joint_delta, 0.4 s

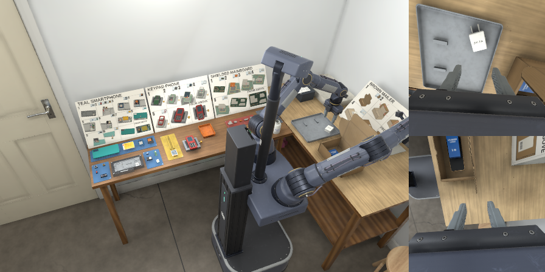R joints -1 47 18 46 -20 90 -76, 613 -159 292, 0 22 -98, 100 0 0, 40. L joints 0 48 -7 68 -17 64 10, 592 264 126, -1 0 -100, 13 -99 0, 59. Torso joints 525. Base. Camera -626 -873 1423, 23 68 -70, 94 -33 -1

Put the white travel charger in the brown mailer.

R500499500501500500500500 L497577463382542531659500 B500500500
